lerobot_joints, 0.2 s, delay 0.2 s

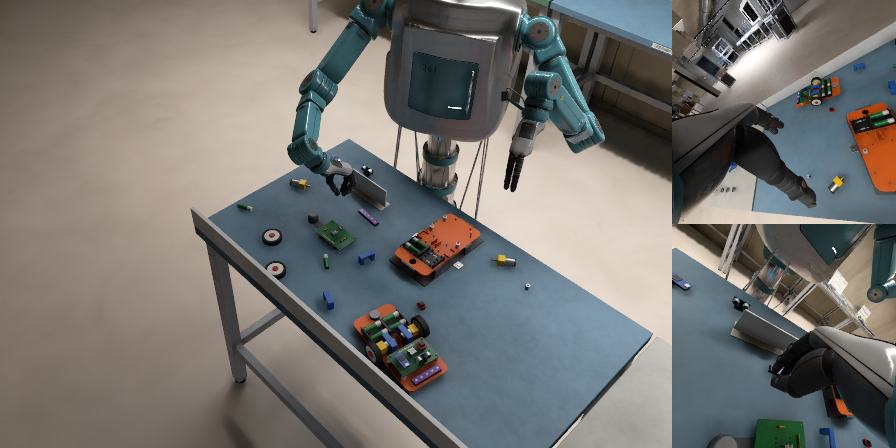R joints 50 24 -41 60 81 -103 -108, 448 -201 93, -1 4 -100, -65 76 3, 2, tips 15 38 124, 24 56 125, 6 56 125. L joints 44 38 -15 122 41 -110 32, 467 279 327, 0 0 -100, -100 0 0, 96, tips 15 12 123, 21 -106 124, 4 -106 125. Torso joints 430. Base. Camera 1836 346 1389, -67 -27 -69, -37 93 0
{"right_j1.pos": 49.7, "right_j2.pos": 24.1, "right_j3.pos": -41.1, "right_j4.pos": 60.1, "right_j5.pos": 80.7, "right_j6.pos": -103.5, "right_j7.pos": -107.9, "right_grip.pos": 2, "right_thumb_x.pos": 15.4, "right_thumb_y.pos": 38.4, "right_thumb_z.pos": 123.9, "right_index_x.pos": 23.8, "right_index_y.pos": 55.9, "right_index_z.pos": 125.2, "right_middle_x.pos": 6.3, "right_middle_y.pos": 55.6, "right_middle_z.pos": 125.1, "left_j1.pos": 44.4, "left_j2.pos": 38.5, "left_j3.pos": -15.1, "left_j4.pos": 122.0, "left_j5.pos": 41.3, "left_j6.pos": -110.0, "left_j7.pos": 32.3, "left_grip.pos": 100, "left_thumb_x.pos": 15.2, "left_thumb_y.pos": 12.0, "left_thumb_z.pos": 123.1, "left_index_x.pos": 21.2, "left_index_y.pos": -105.7, "left_index_z.pos": 124.2, "left_middle_x.pos": 4.1, "left_middle_y.pos": -106.2, "left_middle_z.pos": 125.3, "t1.pos": 430.4, "forward.pos": 0.0, "left.pos": 0.0, "turn_left.pos": 0.0}

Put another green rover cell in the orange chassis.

{"right_j1.pos": 48.7, "right_j2.pos": 25.6, "right_j3.pos": -39.4, "right_j4.pos": 60.5, "right_j5.pos": 81.1, "right_j6.pos": -101.9, "right_j7.pos": -105.7, "right_grip.pos": 10, "right_thumb_x.pos": 15.4, "right_thumb_y.pos": 32.4, "right_thumb_z.pos": 123.9, "right_index_x.pos": 23.8, "right_index_y.pos": 61.4, "right_index_z.pos": 125.2, "right_middle_x.pos": 6.3, "right_middle_y.pos": 61.6, "right_middle_z.pos": 125.1, "left_j1.pos": 44.5, "left_j2.pos": 38.4, "left_j3.pos": -15.1, "left_j4.pos": 122.0, "left_j5.pos": 41.2, "left_j6.pos": -110.1, "left_j7.pos": 32.4, "left_grip.pos": 100, "left_thumb_x.pos": 15.2, "left_thumb_y.pos": 12.0, "left_thumb_z.pos": 123.1, "left_index_x.pos": 21.2, "left_index_y.pos": -105.7, "left_index_z.pos": 124.2, "left_middle_x.pos": 4.1, "left_middle_y.pos": -106.2, "left_middle_z.pos": 125.3, "t1.pos": 430.4, "forward.pos": 0.1, "left.pos": 0.2, "turn_left.pos": 0.0}
